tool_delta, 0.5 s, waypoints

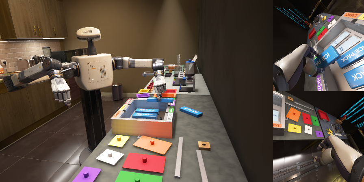R -374 289 845, 0 100 0, 59 0 -81, 13, tips 15 27 124, 15 67 125, 6 44 74, -10 40 66, -21 39 59. L 124 354 1048, 15 96 -23, 26 19 95, 29, tips 15 -16 124, 15 -75 125, 6 -45 62, -10 -42 56, -22 -41 51. Base. Camera 1282, -2 27 96, 100 6 0

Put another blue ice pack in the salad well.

R500500500500500500499t500500500i499501500m500500500r500500500l500500500 L598373510509500498485t501478496i502521495m500501501r500501501l500500500 B500500500
